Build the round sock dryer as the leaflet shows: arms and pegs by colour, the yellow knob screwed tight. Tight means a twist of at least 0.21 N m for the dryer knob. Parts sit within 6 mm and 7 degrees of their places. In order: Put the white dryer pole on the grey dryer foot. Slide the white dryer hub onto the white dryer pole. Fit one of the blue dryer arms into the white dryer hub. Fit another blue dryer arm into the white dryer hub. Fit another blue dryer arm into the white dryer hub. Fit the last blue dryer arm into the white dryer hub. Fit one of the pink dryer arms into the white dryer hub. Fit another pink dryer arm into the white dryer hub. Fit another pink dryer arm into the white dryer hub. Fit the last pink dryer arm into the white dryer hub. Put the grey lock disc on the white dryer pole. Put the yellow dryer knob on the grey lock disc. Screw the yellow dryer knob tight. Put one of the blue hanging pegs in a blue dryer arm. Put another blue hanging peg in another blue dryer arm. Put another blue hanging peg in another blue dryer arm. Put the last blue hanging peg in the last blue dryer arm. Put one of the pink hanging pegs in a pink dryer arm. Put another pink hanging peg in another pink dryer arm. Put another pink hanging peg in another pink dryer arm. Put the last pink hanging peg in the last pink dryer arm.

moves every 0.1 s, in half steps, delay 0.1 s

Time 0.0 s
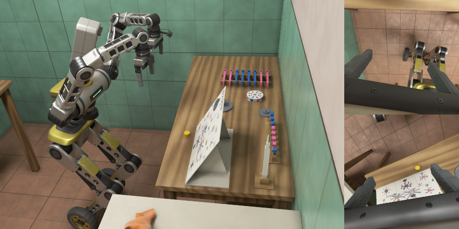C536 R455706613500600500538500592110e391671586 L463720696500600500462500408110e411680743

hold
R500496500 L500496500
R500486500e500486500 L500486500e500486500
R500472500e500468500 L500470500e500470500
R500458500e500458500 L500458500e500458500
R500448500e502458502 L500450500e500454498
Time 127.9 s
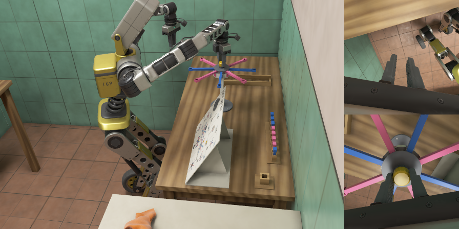C536 R550727676500600500519500402031e504675621 L485717728500600500437500422020e438685778

R500502500500618500500
R500502500500618500500
R500502500500616500500
R500502500500616500500
R500502500500618500500
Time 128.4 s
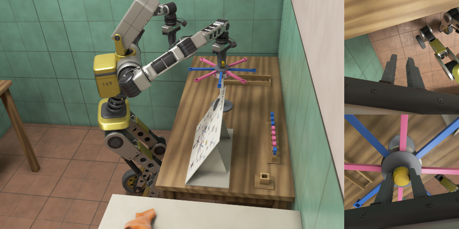C536 R550727676500600500421500439031e503673622 L485717728500600500437500422020e438685778

R500502500500618500500
R500502500500614500500
R502502500500594500500
R502502500500568500500
R502502500500536500500
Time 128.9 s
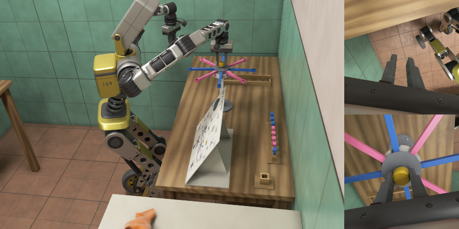C536 R550727676500600500405500531031e502671623 L485717728500600500437500422020e438685778

R500502500
hold
R500502500500500500500
R502502500500500500511
hold
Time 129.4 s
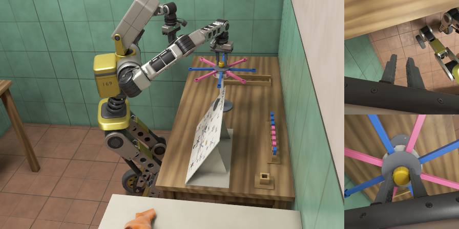C536 R550727676500600500409500541031e501671623 L485717728500600500437500422020e438685778

hold
hold
R500498500500494500500
R500498500500472500500
R500498500500446500500
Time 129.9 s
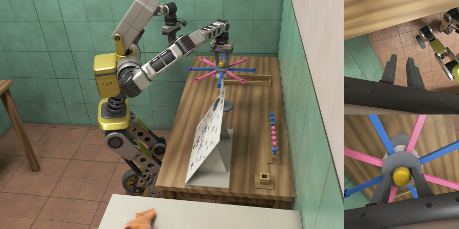C536 R550727676500600500407500537042e502672623 L485717728500600500437500422020e438685778

R500498500500418500500
R500498500500400500500
R500500500500392500500
R500502500500392500500
R500500500500392500500
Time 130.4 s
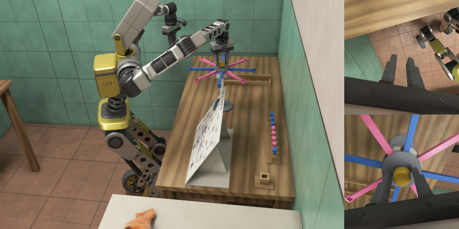C536 R550727676500600500416500446042e503674622 L485717728500600500437500422020e438685778

R500500500500390498500
R500500500500390500500
R500500500500390500500
R500500500500390500500
R500500500500392500500
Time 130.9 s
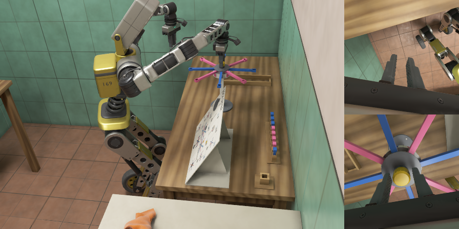C536 R550726676500600500492500400042e504676621 L485717728500600500437500422020e438685778

R500500500500392500500
R500500500500390500500
R500500500500390500500
R500500500500390500500
R500502500500390500500
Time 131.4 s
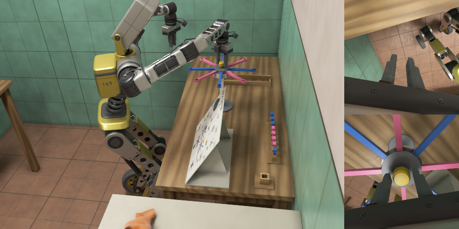C536 R550726676500600500581500441042e505678620 L485717728500600500437500422020e438685778

R500502500500392500500
R500500500500392500500
R500500500500390500500
R500500500500390500500
R500500500500390500500e500500500
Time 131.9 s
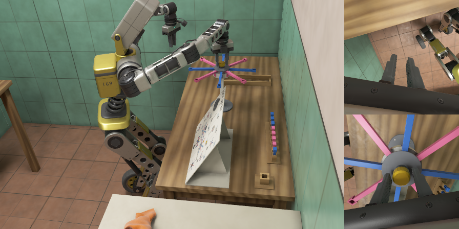C536 R550727676500600500592500539042e506680620 L485717728500600500437500422020e438685778

R500500500500390500500
R500500500500392500500
R500500500500392500500
R500500500500394500500
R500500500500412500500
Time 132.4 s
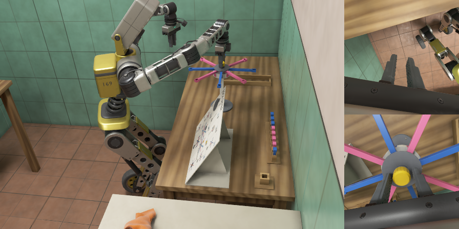C536 R550727676500600500515500599042e506681619 L485717728500600500437500422020e438685778

R500500500500438500500
R500500500500464500500
R500500500500482500460
R500500500500494500460
R500500500500498500460
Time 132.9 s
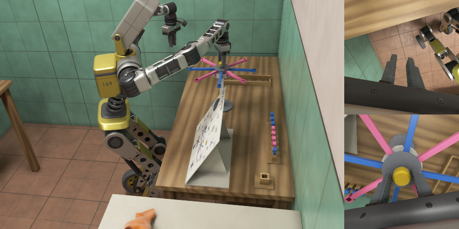C536 R550727676500600500473500596031e507681619 L485717728500600500437500422020e438685778

R500500500500500500490
R500500500500506500490
R500502500500530500490
R500502500500558500500
R500502500500586500500
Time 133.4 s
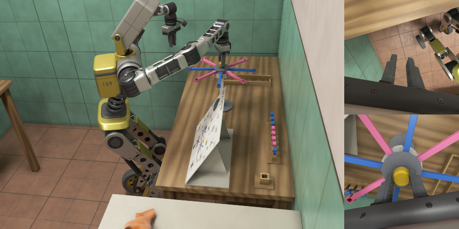C536 R550727676500600500488500599030e507681619 L485717728500600500437500422020e438685778

R500502500500606500500
R500502500500616500500
R500502500500618500500e496490503
R500502500500618500500
R500502500500616500500
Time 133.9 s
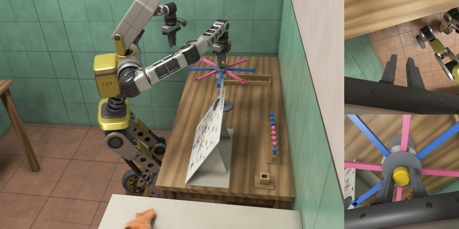C536 R550727676500600500578500563030e506679620 L485717728500600500437500422020e438685778

R502502500500616500500
R500502500500618500500
R500502500500618500500
R500502500500616500500
R500502500500616500500
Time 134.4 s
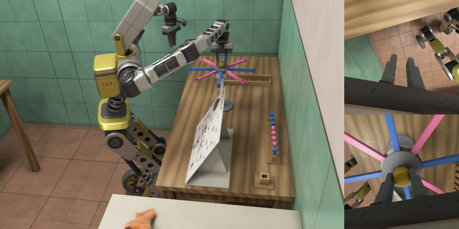C536 R550727676500600500592500460030e505678620 L485717728500600500437500422020e438685778

R500502500500618500500
R500502500500618500500e494488503
R500502500500618500500
R500502500500616500500
R502502500500616500500
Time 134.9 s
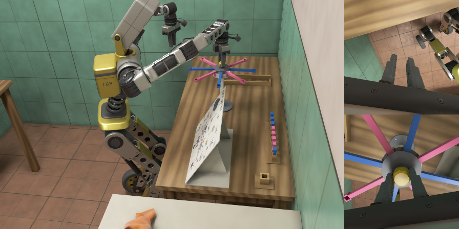C536 R550727676500600500506500400030e504676621 L485717728500600500437500422020e438685778

R502502500500618500500
R500502500500618500500
R500502500500618500500
R500502500500616500500
R502502500500616500500
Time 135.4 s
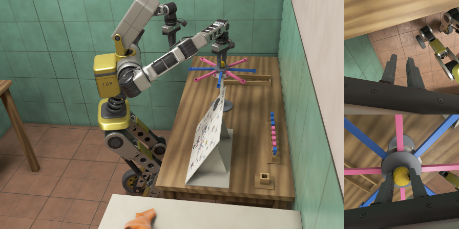C536 R550727676500600500409500458030e503674621 L485717728500600500437500422020e438685778

R502502500500614500500
R500502500500594500500e493488507
R500502500500566500500
R500502500500536500500
hold
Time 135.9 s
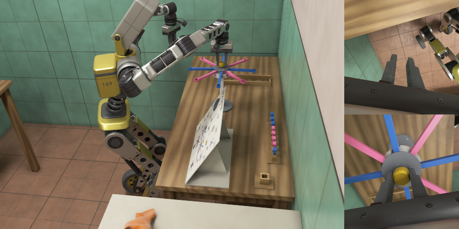C536 R550727676500600500404500529030e502672622 L485717728500600500437500422020e438685778

hold
hold
R502502500500500500512
hold
hold
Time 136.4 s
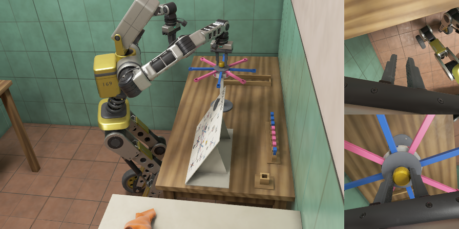C536 R550727676500600500405500531042e502672622 L485717728500600500437500422020e438685778

hold
R500498500500484500500
R500498500500456500500
R500498500500426500500
R500500500500402500500
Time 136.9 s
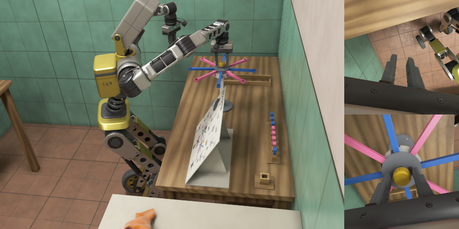C536 R550727676500600500400500509042e502673622 L485717728500600500437500422020e438685778

R500500500500388498500
R500500500500384498500
R500500500500384500500
R500500500500384500500
R500500500500384500500
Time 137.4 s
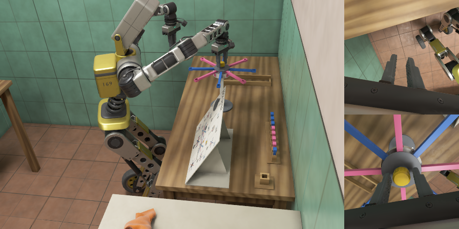C536 R550727676500600500442500419042e504675620 L485717728500600500437500422020e438685778

R500500500500384500500
R500500500500384500500
R500502500500384498500
R500500500500384498500
R500500502500384500500
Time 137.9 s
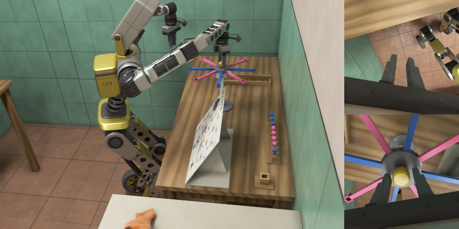C536 R550727676500600500545500411042e505677620 L485717728500600500437500422020e438685778

R500500502500384500500e500502502
R500502500500384500500
R500500498500384500500
R500500500500384500500
R500500500500384500500
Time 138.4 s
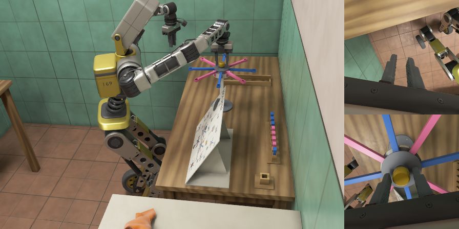C536 R550727676500600500600500509042e506679620 L485717728500600500437500422020e438685778

R500500500500384498500
R500500500500384498500
R500500500500384500500
R500500500498384500500
R500500500498384500500
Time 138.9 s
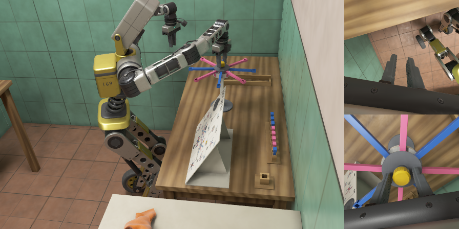C536 R550727676500600500548500588042e506681619 L485717728500600500437500422020e438685778

R500500500500396500500
R500500500500420500500
R500500500500448500500
R500500500500472500500
R500500500500488500460
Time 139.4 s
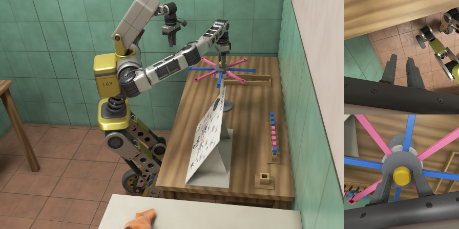C536 R550727676500600500476500597042e507682619 L485717728500600500437500422020e438685778

R500500500500496500460
R500500500500500500465
hold
R500502500500516500500
R500502500500544500500
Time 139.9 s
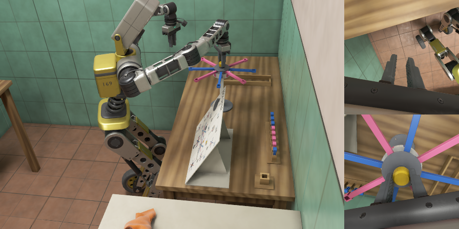C536 R550727676500600500477500597030e507682619 L485717728500600500437500422020e438685778

R500504500500574500500
R500504500500598500500e499492504
R500504500500612500500
R500504500500618500500
R500504500500618500500
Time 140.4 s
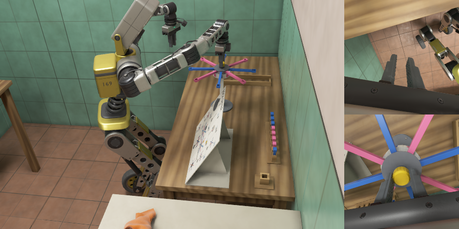C536 R550727676500600500562500579030e506680619 L485717728500600500437500422020e438685778

R500504500500618500500
R500504500502616500500
R500504500502616500500
R502504502500618500500
R502504502500618500500e495490505
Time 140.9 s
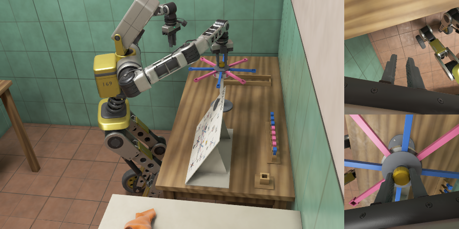C536 R550727676500600500600500492030e506679620 L485717728500600500437500422020e438685778

R500504500500618500500
R500504500500618500500
R502504500500616500500
R500504502500616500500
R500504500500618500500
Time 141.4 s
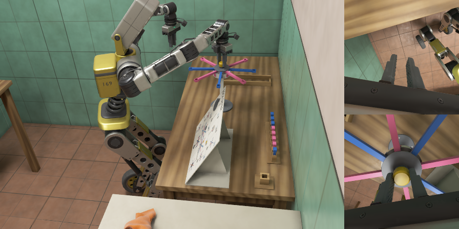C536 R550727676500600500539500408030e505677620 L485717728500600500437500422020e438685778

R500504500500618500500
R502504500500618500500
R500504502500616500500
R500504500500616500500
R500504500500618500500e493488505
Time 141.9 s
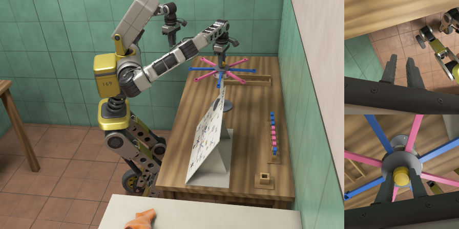C536 R550727676500600500436500424030e504675621 L485717728500600500437500422020e438685778

R502504500500618500500
R502504500500616500500
R500504500500604500500
R500504500500580500500
R500504502500552500500
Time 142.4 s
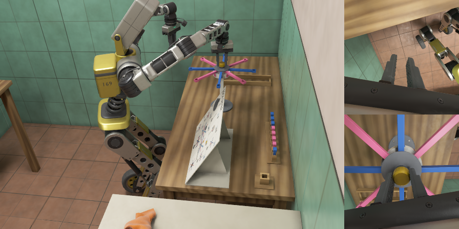C536 R550727676500600500401500515030e502672622 L485717728500600500437500422020e438685778

hold
hold
R500504500500500500500
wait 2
R502504500500498500512
hold
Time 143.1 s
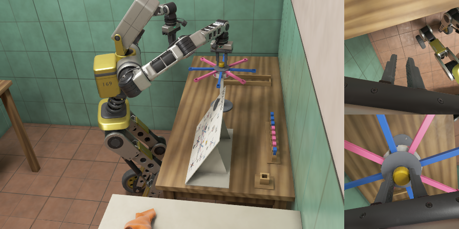C536 R550727676500600500405500531032e502672622 L485717728500600500437500422020e438685778

hold
R500500500500500500500
R498498500500484500500
R500498500500456500500
R500498500500426500500
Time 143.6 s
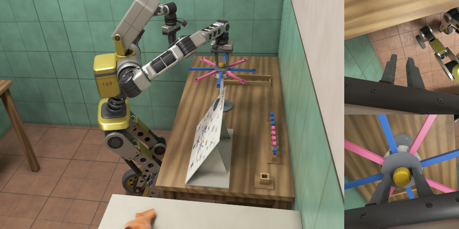C536 R550727676500600500402500522042e502673622 L485717728500600500437500422020e438685778

R500498500500402500500
R500500500500390500500
R500500500500386500500
R500500500500384498500
R500500500500384498500
